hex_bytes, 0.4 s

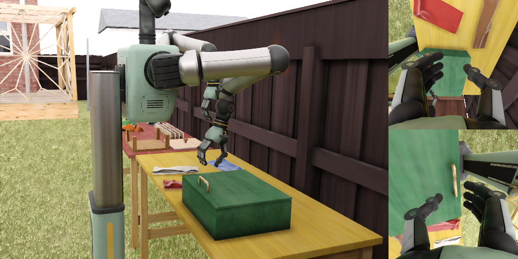R 70 393 1435, -25 96 -10, -91 -26 -31, 41, tips 0 -30 145, 23 29 146, 0 28 147, -23 28 146. L 99 251 1748, 4 100 2, 94 -5 34, 40, tips 0 30 145, 23 -28 147, 0 -28 147, -23 -28 147. Base. Camera 634, 0 18 98, 100 -1 0

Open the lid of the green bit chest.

7FF83993E8C77E07F9BB280080C7FF80080E8028008058008007FF807800800800800800800AEA800800800800800800800800800800800800800800800
